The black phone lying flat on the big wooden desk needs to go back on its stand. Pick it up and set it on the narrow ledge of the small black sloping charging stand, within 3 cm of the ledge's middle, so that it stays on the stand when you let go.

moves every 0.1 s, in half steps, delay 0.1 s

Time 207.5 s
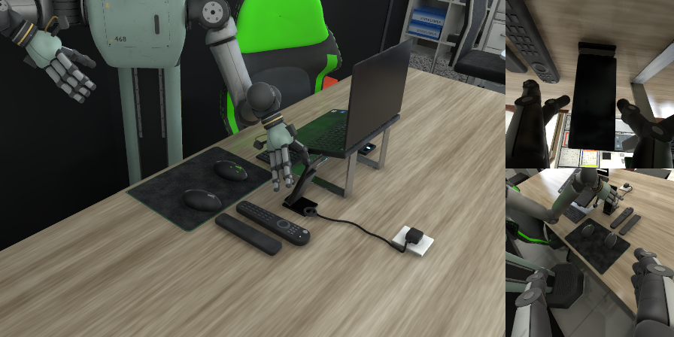C533 R407612521571567520518511402126t500425645i523574647m500574647r477574647e305587557 L546670515551576460561501579077t500554644i523417644m500459647r477416643e511673613

Lt500496500m500487499
Lt500493501m500487499
Lm500491500
Lt500497501m500494500
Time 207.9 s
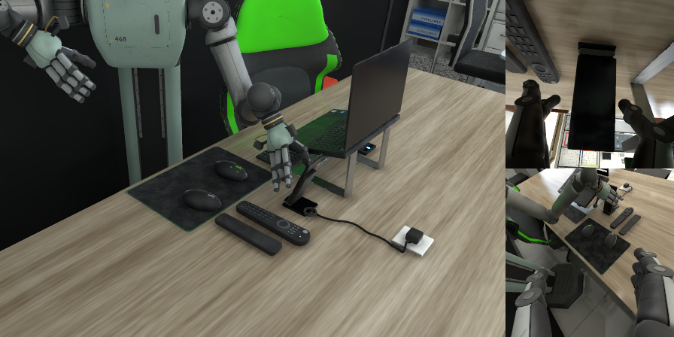C533 R407612521571567520518511402126t500425645i523574647m500574647r477574647e305587557 L547670515551576460561501579089t500554644i523417644m500447646r477416643e511673613

Lm500495500
Lt500497500m500495500
Lt500496499m500495500
L497496503t500496499m500496500
L484486509t500497499
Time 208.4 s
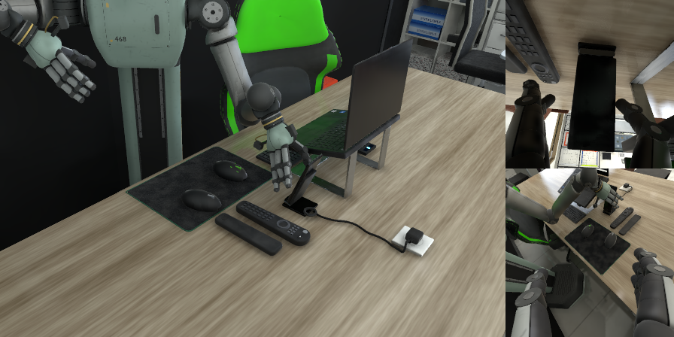C533 R407612521571567520518511402126t500425645i523574647m500574647r477574647e305587557 L547670515551576460561501579093t500549644i523417644m500438647r477416643e511673613

L468474517
L448462526
L434450532
L430446534
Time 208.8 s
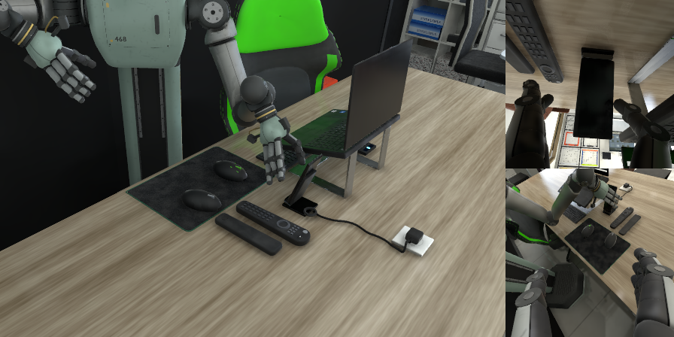C533 R407612521571567520518511402126t500425645i523574647m500574647r477574647e305587557 L542666518551576460561501579092t500546644i523417644m500436647r477416643e507674612

L431446535
L451462526e538486499
L478484513e564478512
Le534488506
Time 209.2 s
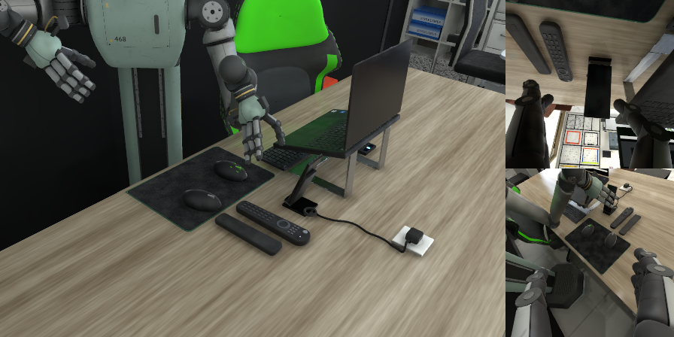C533 R406612521571567520518511402126t500425645i523574647m500574647r477574647e305587557 L526655525551576459561502579092t500546644i523417643m500436647r477416643e506674611

hold
hold
hold
hold
